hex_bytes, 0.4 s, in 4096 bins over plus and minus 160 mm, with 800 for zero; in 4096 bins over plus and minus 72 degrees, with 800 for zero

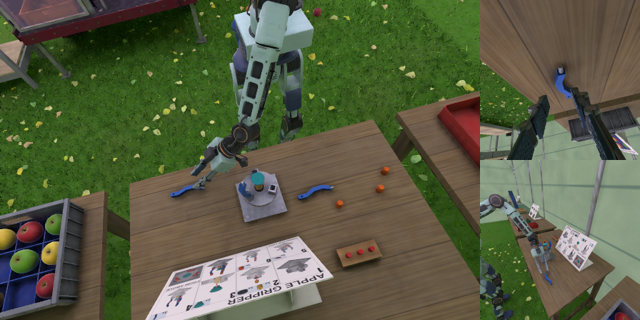R -249 809 403, -69 71 -15, 22 0 -97, 41. Base. Camera 1725, -10 86 50, 99 12 0

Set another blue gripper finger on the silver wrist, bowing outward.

812818A017ED808801C7E800800800
